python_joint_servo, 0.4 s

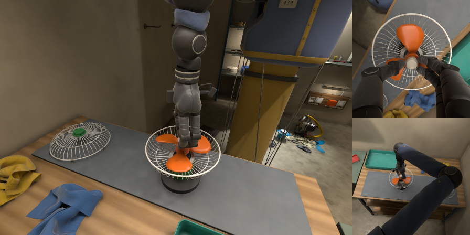R joints 94 42 -109 98 -74 1 107, 773 -272 185, -1 0 -100, 78 62 -1, 31, tips 0 -27 176, 15 26 178, -15 26 178. Torso joints 865. Base. Camera 1147 -139 490, -79 -34 -51, -41 91 4
arm.servo_j([1.640, 0.733, -1.903, 1.718, -1.286, 0.017, 1.876])
arm.gripper.move(0.031)
arm.move_thumb(0.000, -0.027, 0.176)
arm.move_index(0.015, 0.026, 0.178)
arm.move_middle(-0.015, 0.026, 0.178)
torso.move(0.865)
base.move(0.000, 0.000, 0.000)

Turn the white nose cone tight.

arm.servo_j([1.687, 0.719, -1.977, 1.722, -1.237, 0.042, 1.114])
arm.move_index(0.015, 0.025, 0.178)
arm.move_middle(-0.015, 0.025, 0.178)
